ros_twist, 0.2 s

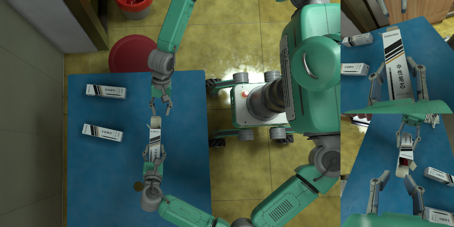R 559 80 155, 7 70 -71, 100 -9 1, 36. L 591 218 108, -7 -80 -59, -100 9 0, 42. Camera 535 235 1362, -1 -12 -99, -100 5 0

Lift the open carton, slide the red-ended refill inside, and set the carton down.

right_twist: {linear: {x: -0.011, y: -0.130, z: 0.043}, angular: {x: -0.07, y: 0.00, z: 0.00}}
right_gripper: {position: 0.036}
left_twist: {linear: {x: 0.024, y: -0.009, z: -0.057}, angular: {x: 0.44, y: -0.01, z: 0.00}}
left_gripper: {position: 0.038}
